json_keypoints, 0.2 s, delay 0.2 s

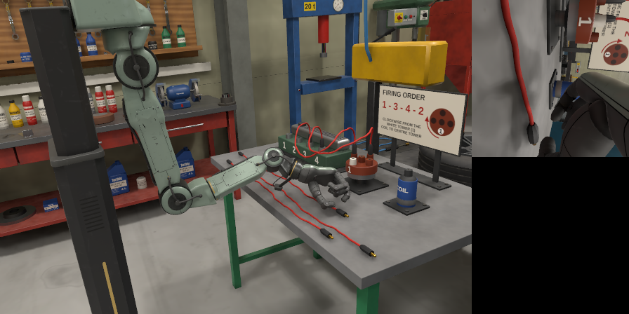R 595 -256 36, 4 -82 -57, 100 -2 9, 16, tips 22 32 129, 23 81 130, 8 53 89, -13 48 80. Base. Camera -150 -1023 575, 42 85 -32, 88 -47 -8
{"arm": {"points": [590.1, -157.4, 104.3, 576.8, -255.6, 34.3, 612.5, -256.3, 37.7], "thumb": [22.2, 31.8, 128.5], "index": [22.9, 80.8, 130.3], "middle": [8.3, 52.8, 89.1], "ring": [-13.3, 48.4, 79.7]}, "base": [0.0, 0.0, 0.000]}

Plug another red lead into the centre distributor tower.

{"arm": {"points": [590.0, -158.5, 100.1, 577.2, -256.8, 30.1, 613.0, -257.3, 33.5], "thumb": [22.4, 31.4, 128.6], "index": [23.0, 81.0, 130.1], "middle": [8.3, 52.8, 89.2], "ring": [-13.4, 49.0, 79.3]}, "base": [0.1, 0.0, 0.000]}
